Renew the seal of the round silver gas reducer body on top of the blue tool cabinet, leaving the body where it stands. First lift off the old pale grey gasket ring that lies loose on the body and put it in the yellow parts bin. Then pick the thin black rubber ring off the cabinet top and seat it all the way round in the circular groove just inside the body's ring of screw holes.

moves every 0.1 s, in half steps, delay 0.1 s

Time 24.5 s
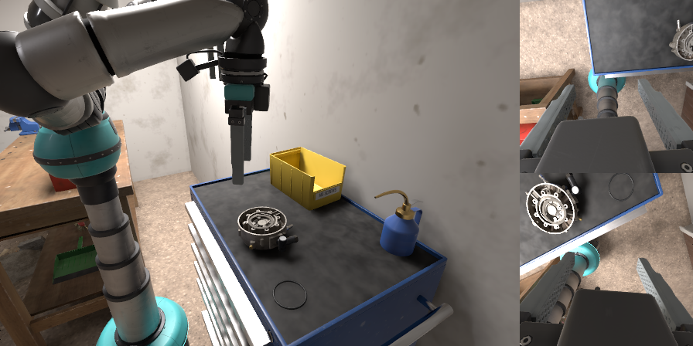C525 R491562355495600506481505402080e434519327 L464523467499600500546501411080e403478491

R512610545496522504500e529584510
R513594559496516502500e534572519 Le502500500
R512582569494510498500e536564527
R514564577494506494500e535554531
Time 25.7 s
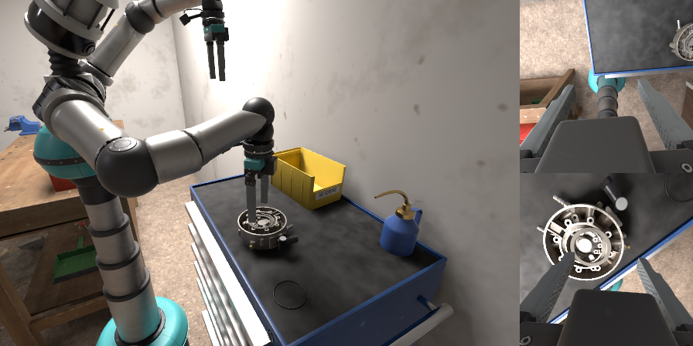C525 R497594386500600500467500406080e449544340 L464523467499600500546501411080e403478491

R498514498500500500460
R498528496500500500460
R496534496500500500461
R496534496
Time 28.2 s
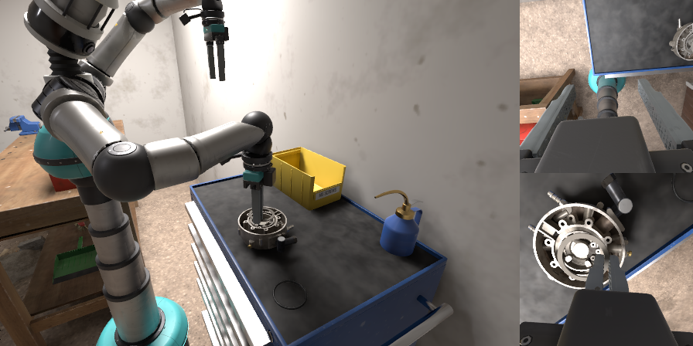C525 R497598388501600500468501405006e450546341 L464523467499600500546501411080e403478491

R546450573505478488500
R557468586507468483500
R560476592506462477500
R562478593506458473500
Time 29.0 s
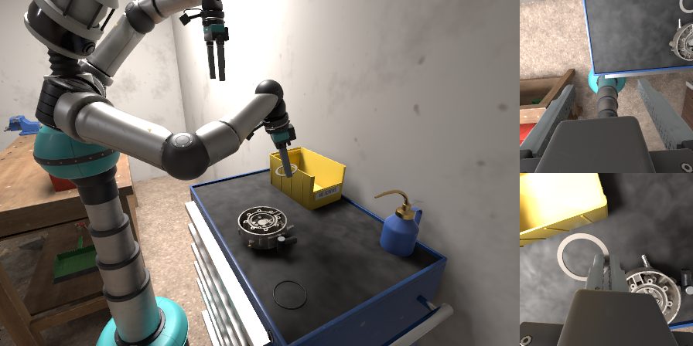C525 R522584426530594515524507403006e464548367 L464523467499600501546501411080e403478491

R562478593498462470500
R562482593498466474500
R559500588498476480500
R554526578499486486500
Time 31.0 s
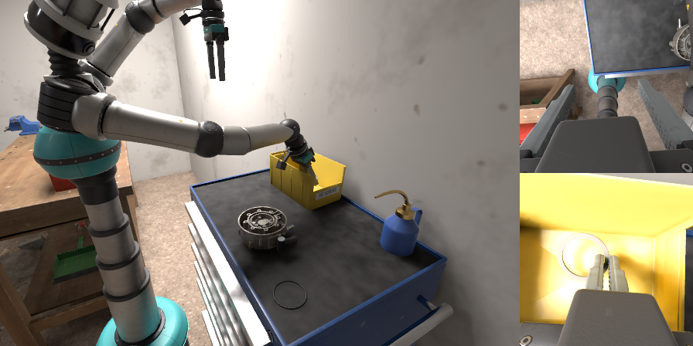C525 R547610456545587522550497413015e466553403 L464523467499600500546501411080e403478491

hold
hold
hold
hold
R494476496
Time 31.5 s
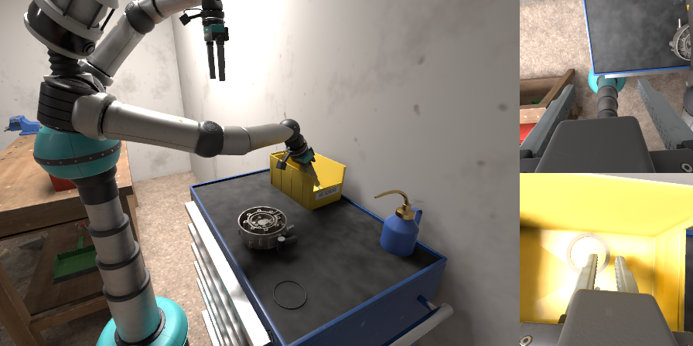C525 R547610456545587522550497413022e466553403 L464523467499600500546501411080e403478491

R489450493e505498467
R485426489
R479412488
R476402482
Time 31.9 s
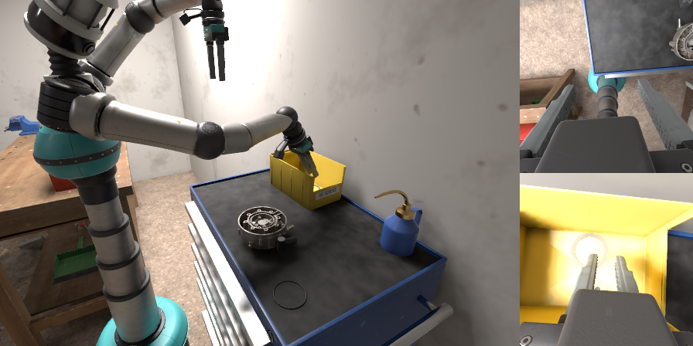C525 R542593454545587522550497413022e468550395 L464523467499600500546501411080e403478491

R476406470500502502500
R473430442503510508500
R473462414505518514500
R476494398505524518500
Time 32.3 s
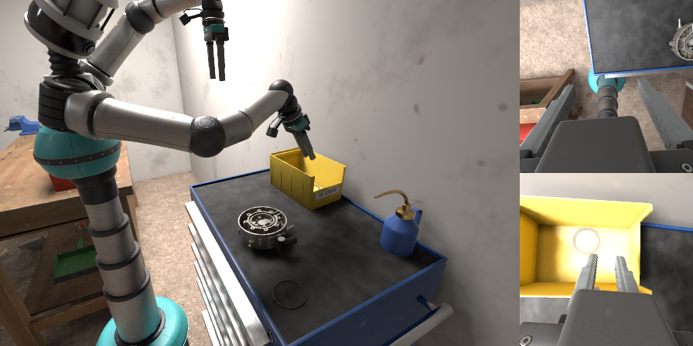C525 R537581442542588521544500410022e468546382 L464523467499600500546501411080e403478491

R477512393504526520500
R478520397504528522500
R480520399504532522500
R480520403504532522500
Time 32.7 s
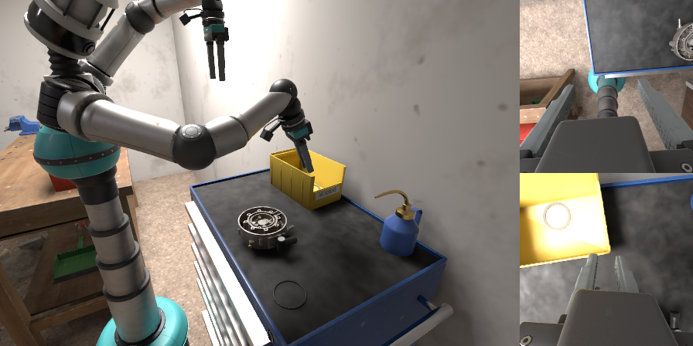C525 R532584420533593516523508403022e465546367 L464523467499600500546501411080e403478491

R481518407502530520500e483504457
R481516409502530520500
R481516411500532520500
R483518411499532518500
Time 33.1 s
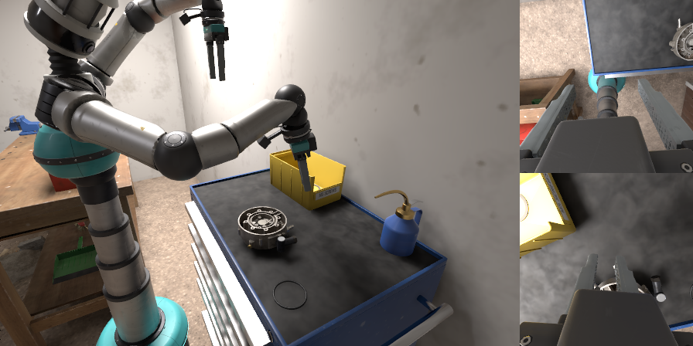C525 R528587400522597511498511401022e461546358 L464523467500600500546501411080e403478491

R481518411497532518500
R481516407497532518500
R480516405497532516500
R480518397495532516500
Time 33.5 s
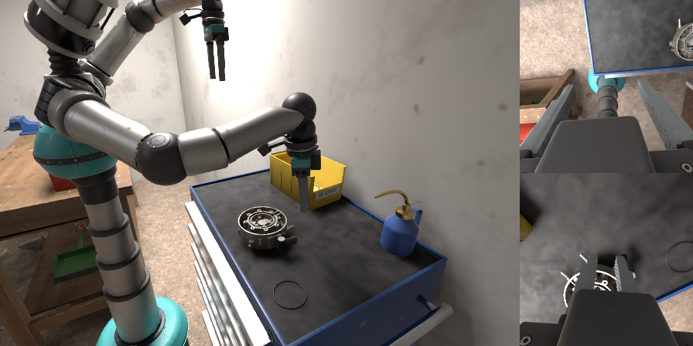C525 R524592377510599505470508405022e457545350 L464523467499600500546501411080e403478491

R478522395493532517500
R480536403495528514500
R483552417495524510500
R490566445496514506500
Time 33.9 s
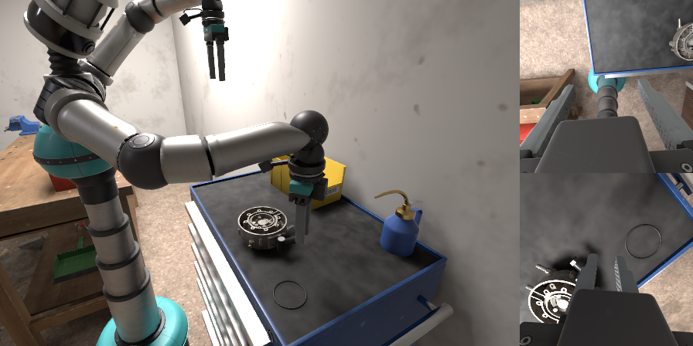C525 R520599359501600501453501412022e454544345 L464523467499600500546501411080e403478491

R494574472
R497570490
R500558498
R500546502
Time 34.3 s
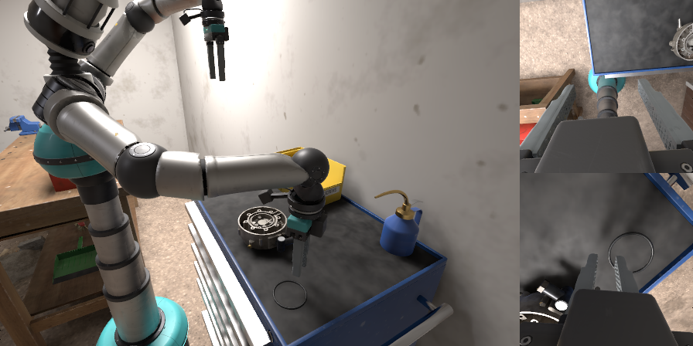C525 R519615355500600500451500413022e453549346 L464523467499600500546501411080e403478491

R500532502
R500516502
R500506500
hold
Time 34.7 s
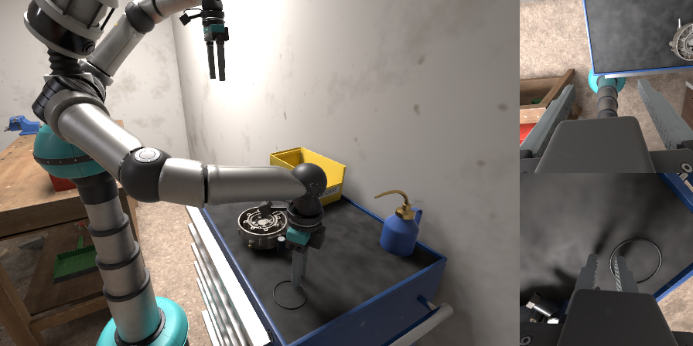C525 R519618355500600500451500413022e453550347 L464523467499600500546501411080e403478491

hold
R496502494
R491506491
R493508493
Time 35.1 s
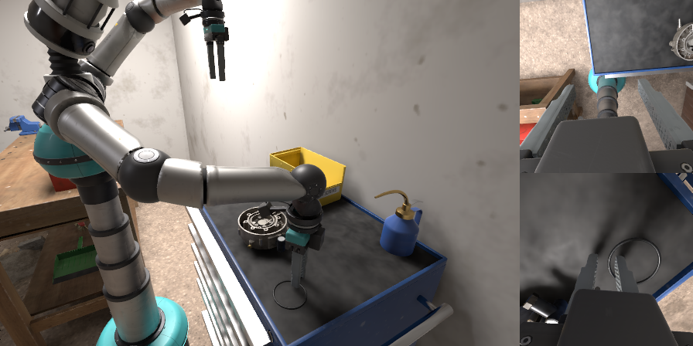C525 R518619354500600500451500413022e452550345 L464523467499600500546501411080e403478491

R498508498
R500510500
R500510500
R500508500
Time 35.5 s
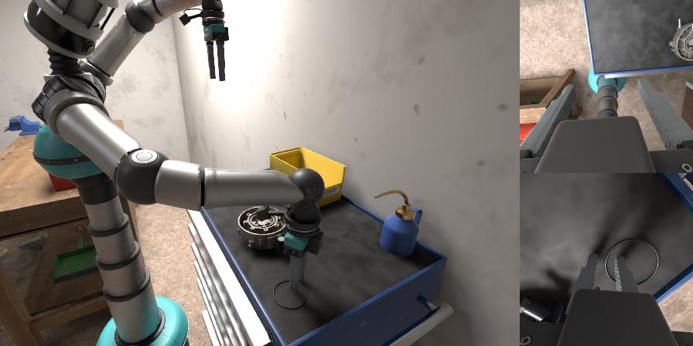C525 R518620354500600500451501413022e452551345 L464523467500600500546501411080e403478491

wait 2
R500504500
R500502500498500502478
R500500500
hold
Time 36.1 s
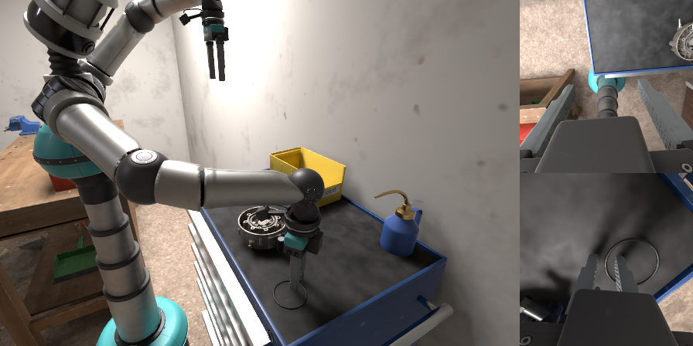C525 R518620354500600500451500413016e452551346 L464523467499600500546501411080e403478491

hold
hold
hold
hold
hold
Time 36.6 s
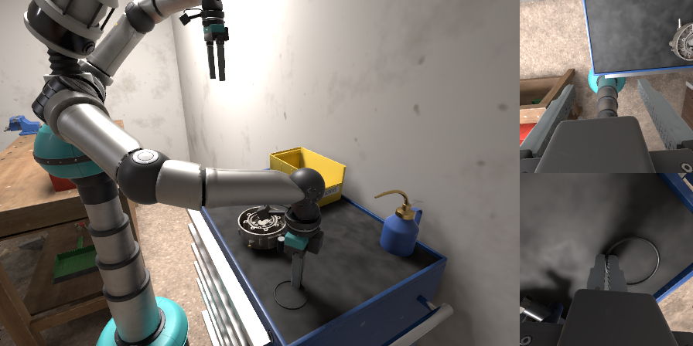C525 R518620354500600500451500413004e452551346 L464523467499600500546501411080e403478491

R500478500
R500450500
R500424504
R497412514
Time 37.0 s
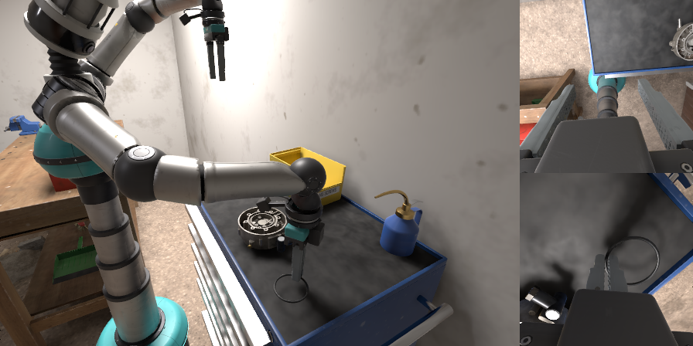C525 R518608355500600500451500413005e452547344 L464523467499600500546501411080e403478491

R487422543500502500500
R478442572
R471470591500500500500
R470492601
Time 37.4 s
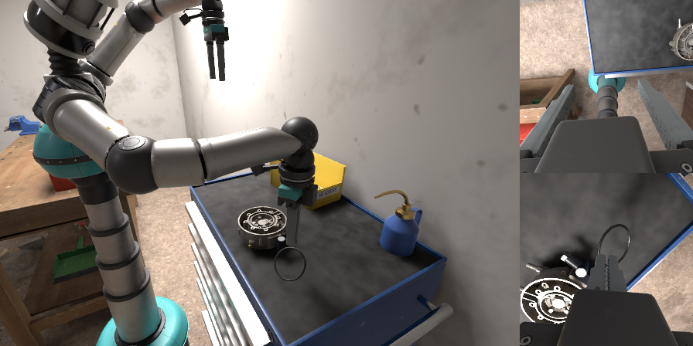C525 R514598368500600500450500413000e452544343 L464523467499600500546501411080e403478491

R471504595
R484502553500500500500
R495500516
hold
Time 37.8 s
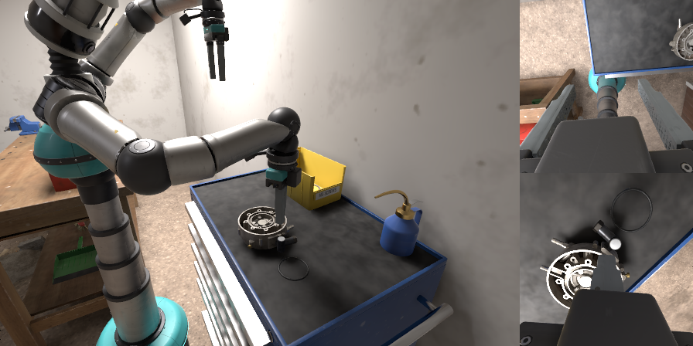C525 R510598381500600499451500413000e453546345 L464523467499600500546501411080e403478491

R500500498500500500522
R503498482
R505496461
R509494439
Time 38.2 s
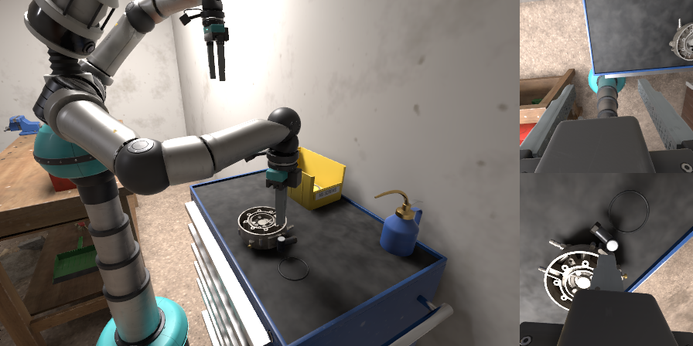C525 R510598377500600499451499413000e452545344 L464523467499600500546501411080e403478491

R510496425
R510514421502500500500
R510538429
R506556453
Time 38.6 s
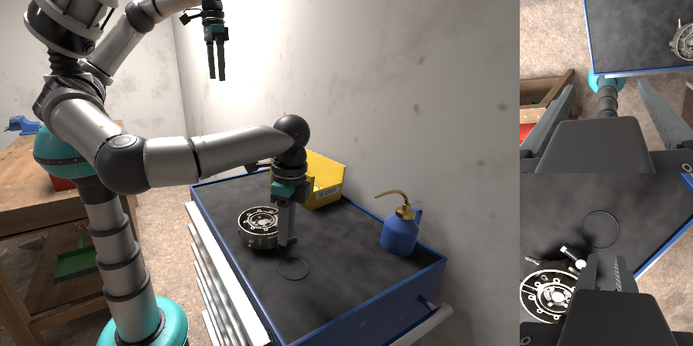C525 R513601361500600500450500413022e449543339 L464523467500600500546501411080e403478491

R502564480
R502560494
R500552498500500500500
R500542500
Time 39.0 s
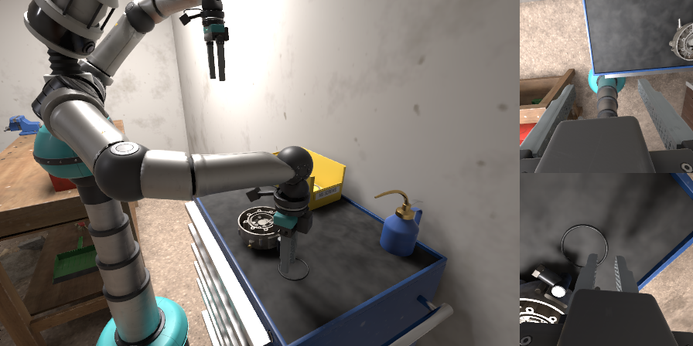C525 R513615358500600500450500413022e449546340 L464523467499600500546501411080e403478491

R500532500
R500516500
hold
hold
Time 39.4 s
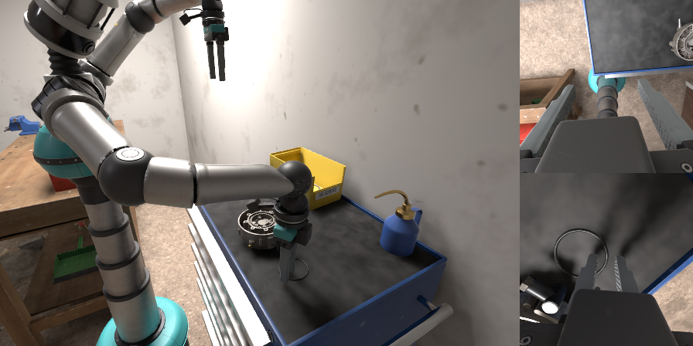C525 R513618358500600500451500413022e449548341 L464523467499600500546501411080e403478491

R500500500
hold
R502504496
R503508492
R504510494
R502510498
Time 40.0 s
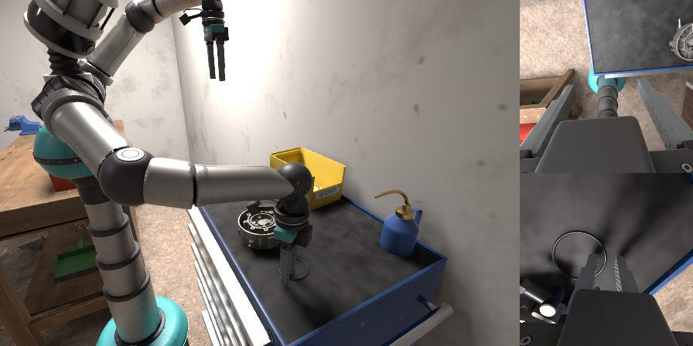C525 R514619356500600500450500413022e449549341 L464523467499600500546501411080e403478491

R500510500
R500510500
hold
R500510500
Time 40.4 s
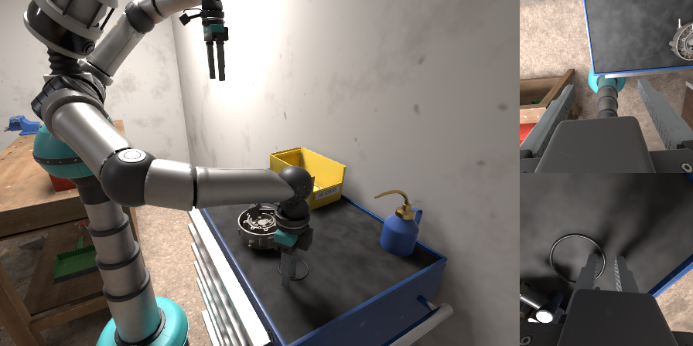C525 R514620356501600500450501413022e449549341 L464523467500600500546501411080e403478491

hold
hold
R500504500
R500502500498500502478
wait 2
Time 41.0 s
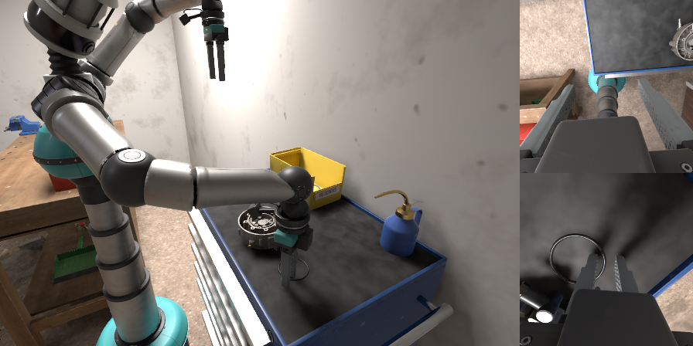C525 R514620357500600500451500413014e449549342 L464523467499600500546501411080e403478491

R498500496
hold
R500500498500500500500
hold
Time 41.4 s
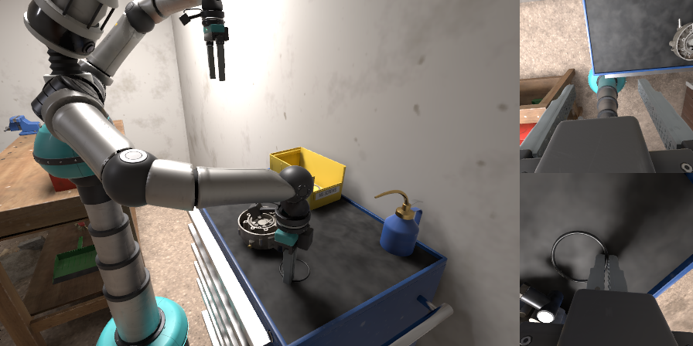C525 R514620357500600500450500413004e449549341 L464523467499600500546501411080e403478491

hold
R502478496
R501454492
R500430496
R493420509
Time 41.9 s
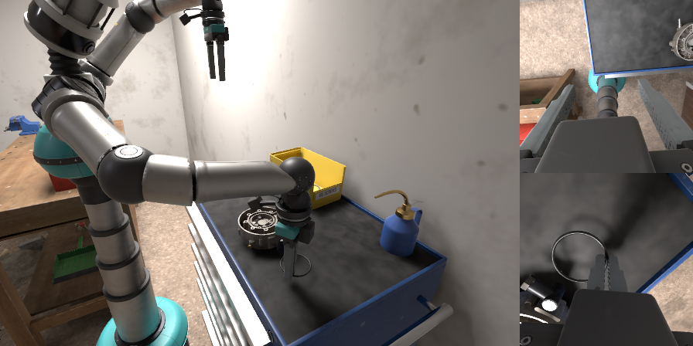C525 R514611356500600500451500413004e449545340 L464523467499600500546501411080e403478491

R477434536
R461454565
R454474580
R453488584
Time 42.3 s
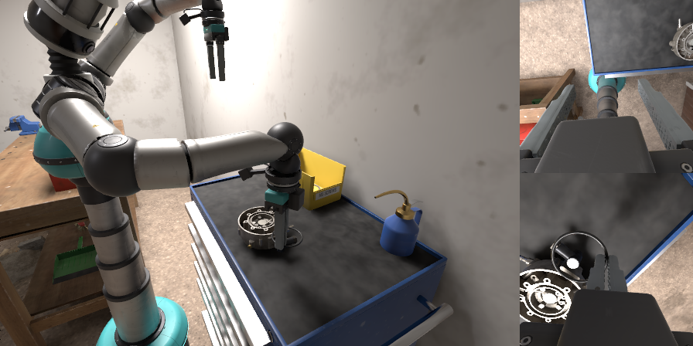C525 R507600368500600500451500413004e447542337 L464523467499600500546501411080e403478491

R456496578
R459498567500500500500
R466502557
R474508546
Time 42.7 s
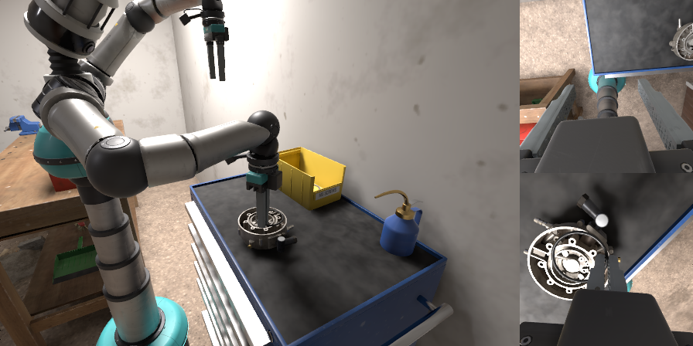C525 R497600384500600500451500413004e448543338 L464523467499600500546501411080e403478491

R483514533
R490516521
R495512508
hold
